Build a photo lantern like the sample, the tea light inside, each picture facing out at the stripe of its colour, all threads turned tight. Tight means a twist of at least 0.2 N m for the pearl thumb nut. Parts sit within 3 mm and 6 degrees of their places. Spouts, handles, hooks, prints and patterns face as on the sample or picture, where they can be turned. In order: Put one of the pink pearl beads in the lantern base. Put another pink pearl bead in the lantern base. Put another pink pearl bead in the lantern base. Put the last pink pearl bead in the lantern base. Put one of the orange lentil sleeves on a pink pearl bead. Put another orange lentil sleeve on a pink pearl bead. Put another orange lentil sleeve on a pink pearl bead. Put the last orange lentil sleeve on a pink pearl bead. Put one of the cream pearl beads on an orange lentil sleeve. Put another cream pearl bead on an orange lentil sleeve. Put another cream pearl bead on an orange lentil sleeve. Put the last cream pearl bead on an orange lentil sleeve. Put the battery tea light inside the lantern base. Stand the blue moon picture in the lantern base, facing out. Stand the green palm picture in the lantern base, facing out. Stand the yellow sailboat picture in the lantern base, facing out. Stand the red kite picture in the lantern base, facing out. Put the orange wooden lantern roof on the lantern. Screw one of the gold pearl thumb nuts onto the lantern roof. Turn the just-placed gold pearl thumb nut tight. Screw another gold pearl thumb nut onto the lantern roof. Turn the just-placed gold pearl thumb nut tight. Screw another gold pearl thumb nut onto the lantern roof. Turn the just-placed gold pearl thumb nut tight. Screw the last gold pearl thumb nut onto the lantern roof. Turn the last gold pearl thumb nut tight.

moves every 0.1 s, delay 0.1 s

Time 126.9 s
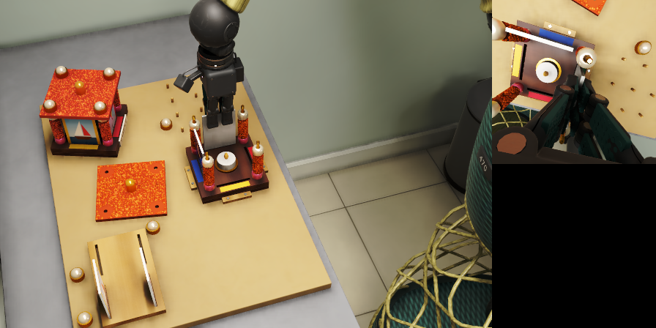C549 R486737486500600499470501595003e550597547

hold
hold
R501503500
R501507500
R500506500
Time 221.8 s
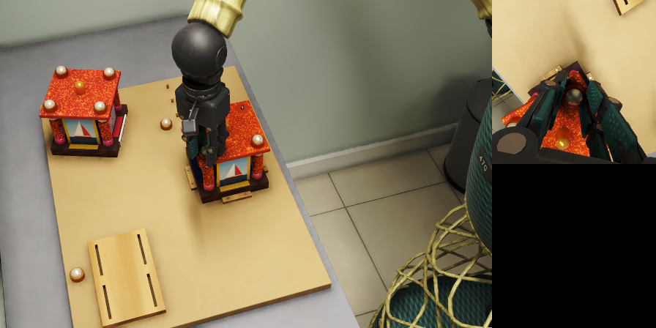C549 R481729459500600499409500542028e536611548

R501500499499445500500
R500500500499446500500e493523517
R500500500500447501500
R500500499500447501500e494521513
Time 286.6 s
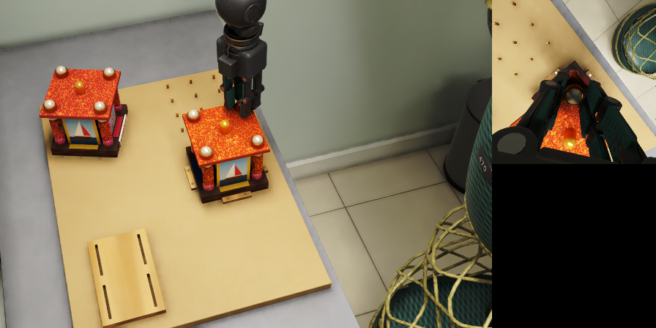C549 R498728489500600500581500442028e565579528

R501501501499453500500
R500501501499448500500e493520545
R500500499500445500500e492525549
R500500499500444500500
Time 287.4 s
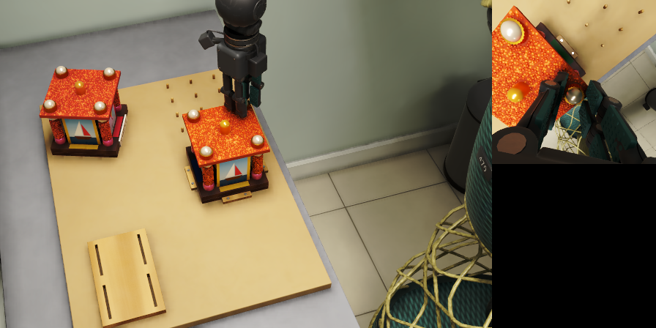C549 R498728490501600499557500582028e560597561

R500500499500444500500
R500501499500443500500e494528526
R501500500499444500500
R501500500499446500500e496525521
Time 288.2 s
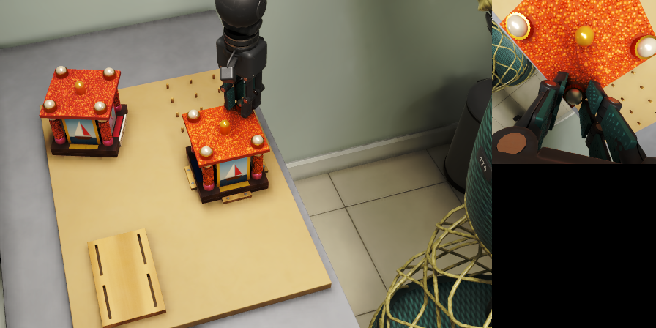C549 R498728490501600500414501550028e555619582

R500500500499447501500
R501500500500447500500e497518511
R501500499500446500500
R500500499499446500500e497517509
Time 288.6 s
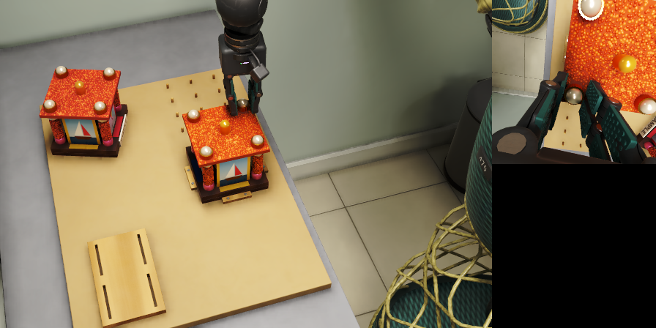C549 R498728490500600500404500473028e554627587

R500499500499447500500
R500500500500448500500e498514508
R500500499500448501500
R500500499499448500500
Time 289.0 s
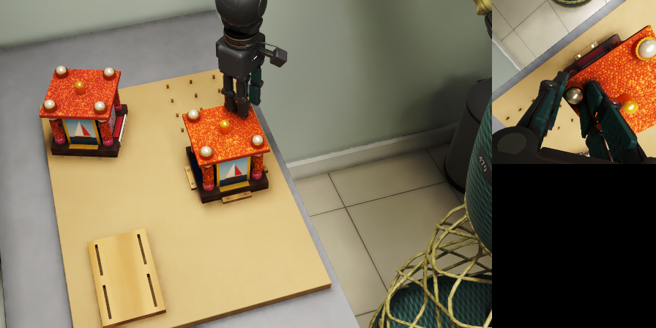C549 R498728490500600499452500412028e553634590

R500499500499449500500e499512506
R500500500500449500500
R500501499500449501500e498512505
R500500499500449501500
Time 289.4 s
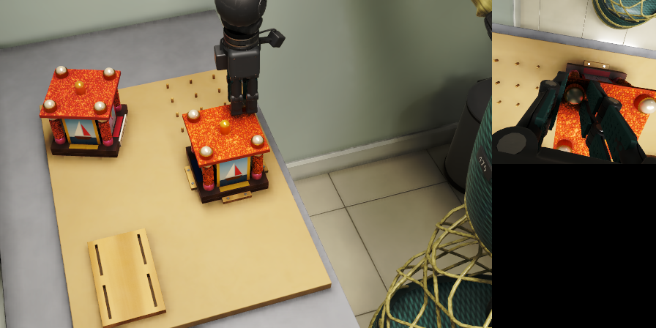C549 R497728490500600499526499403028e552638592

R501500500500449500500e498511505
R501499500499455500500
R500500499499474500500
R500500499500492500500
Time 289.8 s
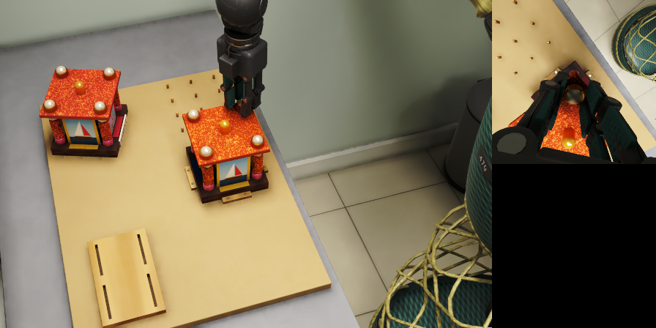C549 R498728490500600499581499442028e552643594

hold
hold
R500499500500511500490
R500500500500524500500
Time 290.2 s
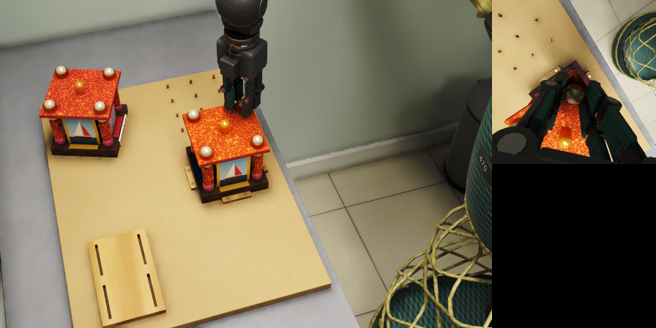C549 R498728490500600499582499442028e551643594

R500500499501537500500e501495499
R500500499501546499493
R500500499500550500500
R501500499500551500500e502490496
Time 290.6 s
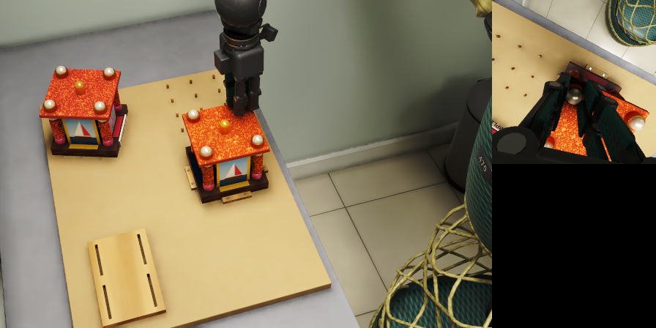C549 R498728490501600499536499407021e552641593

R501500499500551500500
R500500499501552500500e501489495
R500500499501552499500
R500500499500551499500e502489495
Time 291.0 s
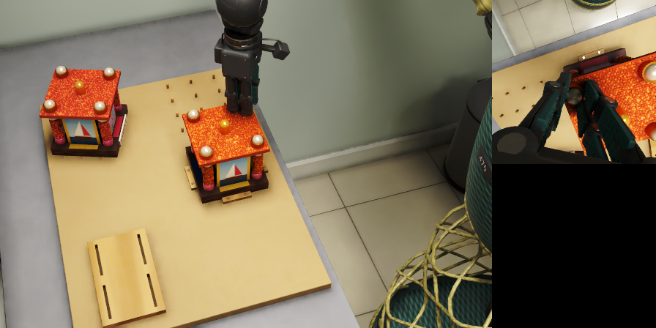C549 R498728490500600499461500408021e553636591

R501500499500551500500
R501500499501552500500e502486493
R500500499501554500500
R500500499501554499500e501485491
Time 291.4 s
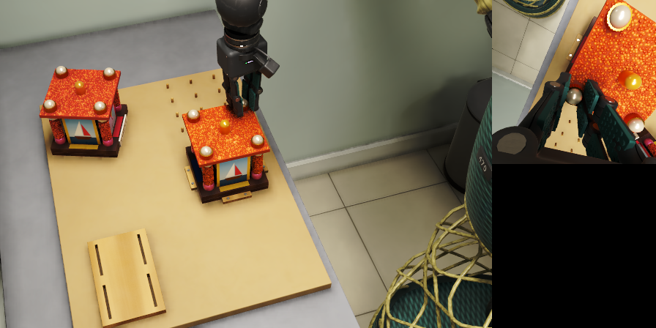C549 R498728490500600499408500462021e554630588

R500500499501553499500
R500500499500554500500e503483490
R501500499501554500500
R501500499501554500500e503481487
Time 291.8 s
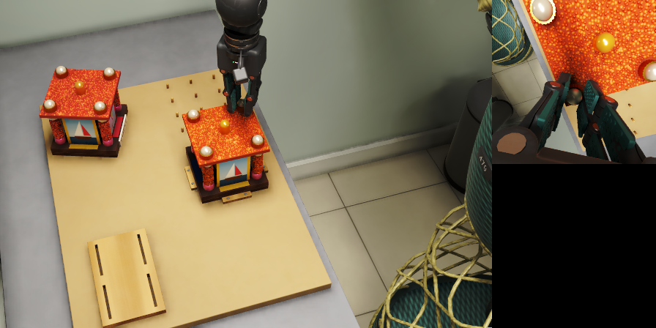C549 R498728490500600499409501541021e555623584

R501500499501554500500
R501500499500554500500e504479484
R501500499500554499505
R501500499500555499500e504476479
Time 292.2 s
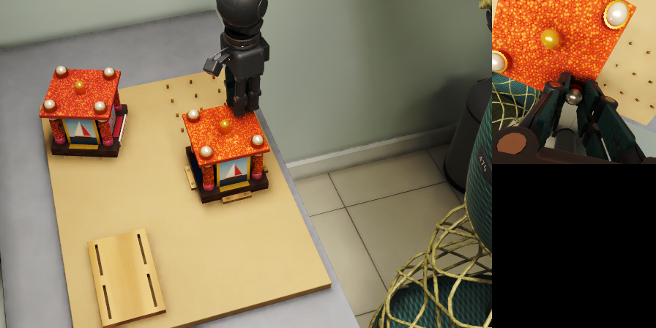C549 R498728490500600499466501594021e557614578

R501500499501555499500e504475477
R501500499501556499500e505473473
R501500499501557500500e506472469
R501500499501557500500
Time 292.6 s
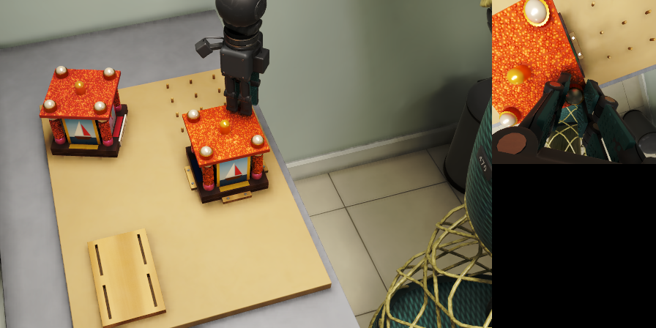C549 R498728490500600499547501588021e559603569

R501500499501556499500e506470461
R501500499501556499500e505471459
R501499499501556499500e506472456
R501499499501556499500e506473452
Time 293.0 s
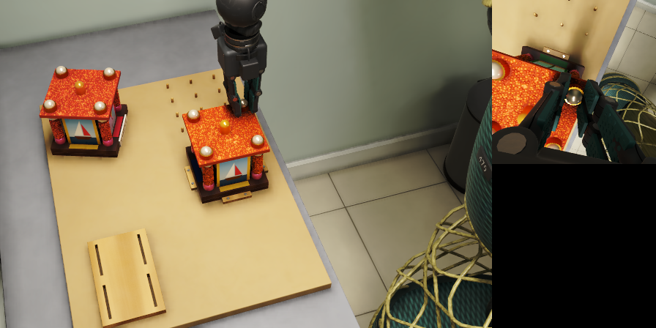C549 R498728490500600498597500524021e562591553

R501499499501557499500e506476449
R501499499502557500500e506478448
R501499499502556500500
R500499499501540500500
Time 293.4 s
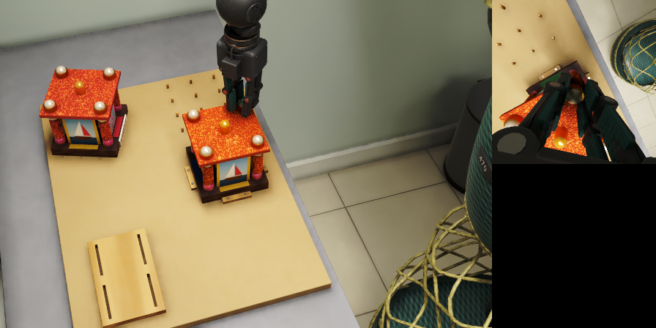C549 R498729490500600499582499443021e564581533

hold
R500499500500503500500
hold
R500499499500499500510
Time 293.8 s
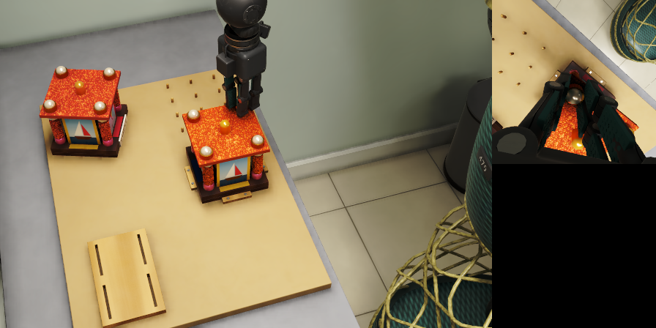C549 R498729490500600499565499424021e566577523

R500499499500491500507e500500500
R500499499500480500500e501500499
R501500500500465500500
R501500500500452500500
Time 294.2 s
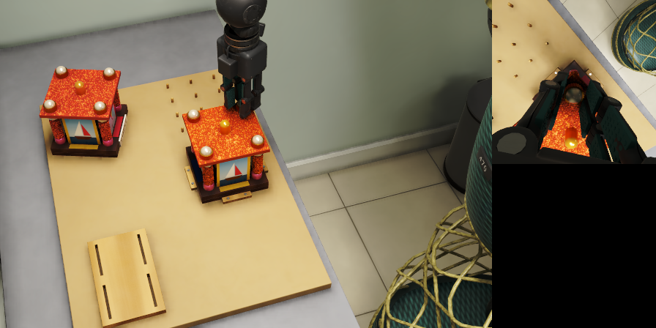C549 R498728489500600499579499439028e566577523

R500500501500445500500e494516546
R500500500499444500500
R500500499499444500500e493524550
R500501499500444500500e492527548
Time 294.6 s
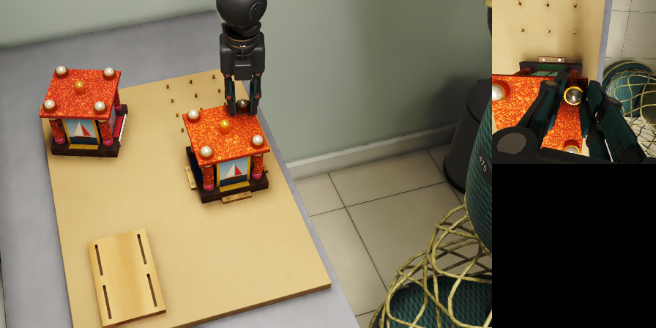C549 R498728490500600499599500516028e564584540

R500500500500444500500
R500500500499444500500e493529542
R500500499499444500500e493531540
R500500500499444500500
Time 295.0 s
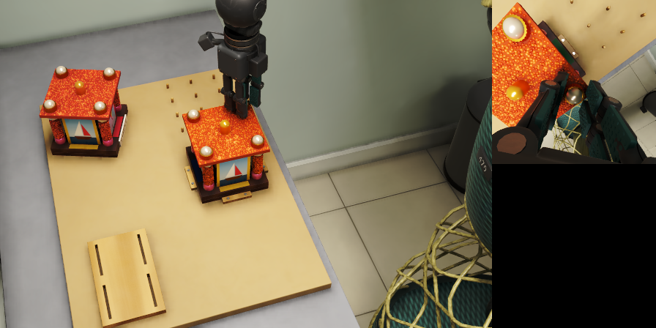C549 R498728490500600499554500584028e560595559

R500500500500444500500e494529531
R501500499500444500500
R501500499499444500500e494527524
R500500499499446500500e495526522
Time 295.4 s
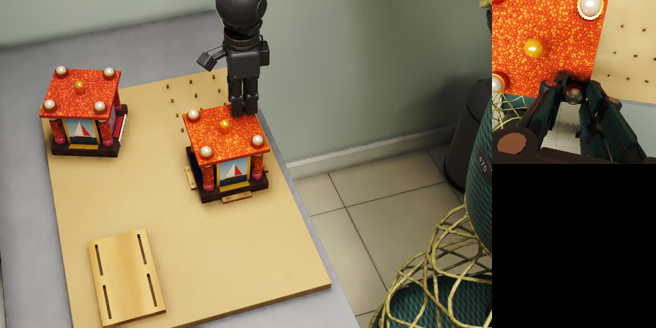C549 R498728490501600500473501596028e558608573

R500500500499447501500
R500501500500446501500e496522516
R500500499500446500500
R500500499500447500500e495521513
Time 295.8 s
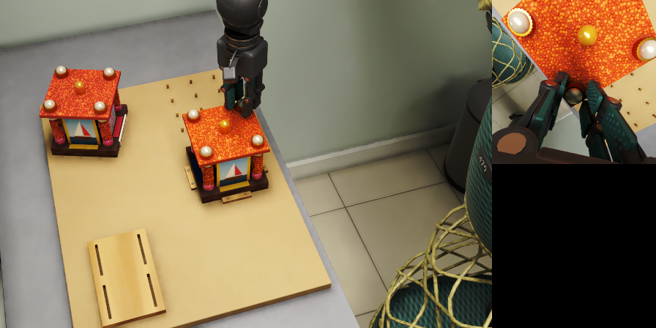C549 R498728490500600500412500547028e556618581

R500500499499446500500
R501500500499446500500e497519511
R501500500500447500500
R500500499500446500500e497516509
